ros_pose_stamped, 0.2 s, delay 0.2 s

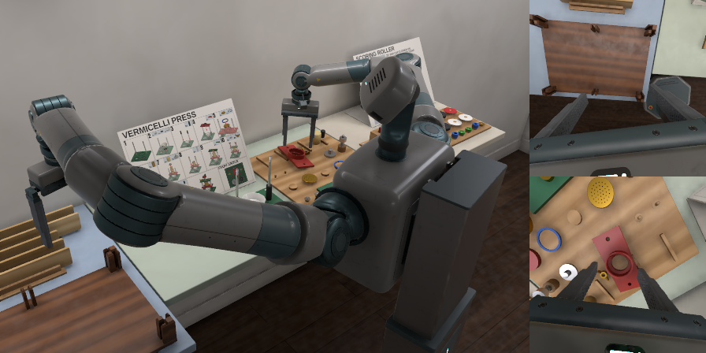R 622 -453 77, 0 1 -100, 84 54 0, 83. L 501 519 341, 0 0 -100, 0 -100 0, 128. Base. Camera -373 969 1080, 52 -65 -56, -77 -64 3
right_pose: {position: {x: 0.6220, y: -0.4528, z: 0.0769}, orientation: {x: -0.481, y: -0.876, z: -0.002, w: 0.001}}
right_gripper: {position: 0.0830}
left_pose: {position: {x: 0.5009, y: 0.5190, z: 0.3408}, orientation: {x: 1.000, y: 0.000, z: -0.001, w: 0.000}}
left_gripper: {position: 0.1280}
base: {forward: 0.0000, left: 0.0000, turn_left: 0.000}

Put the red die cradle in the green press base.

right_pose: {position: {x: 0.6230, y: -0.4513, z: 0.0657}, orientation: {x: -0.481, y: -0.875, z: -0.050, w: 0.006}}
left_pose: {position: {x: 0.5009, y: 0.5189, z: 0.3409}, orientation: {x: 1.000, y: 0.000, z: -0.001, w: 0.001}}
